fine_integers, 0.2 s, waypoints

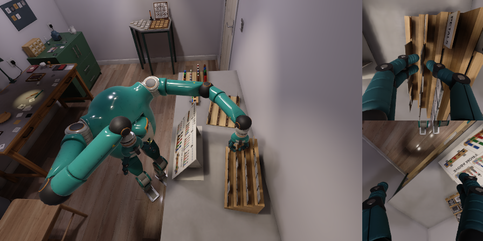R 352 -120 366, 0 0 -100, 0 100 0, 126, tips 0 -75 146, 12 74 147, -12 74 147. L 596 334 151, 3 2 -100, 85 53 3, 13, tips 0 15 145, 12 -14 146, -12 -15 147. Base. Camera 779 -223 1041, -49 43 -76, 73 68 -8
35200,-11952,36650,21,31388,26,12610,0,-7489,14558,1152,7364,14674,-1151,7364,14673,59632,33393,15058,15133,27347,410,1290,0,1544,14516,1151,-1433,14629,-1151,-1480,14671,0,0,0

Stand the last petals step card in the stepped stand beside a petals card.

35204,-11925,36618,25,31390,21,12610,0,-7487,14560,1151,7360,14675,-1152,7360,14675,56872,36147,16478,15187,27300,464,1365,0,1561,14571,1152,-1478,14628,-1152,-1545,14671,2,2,1
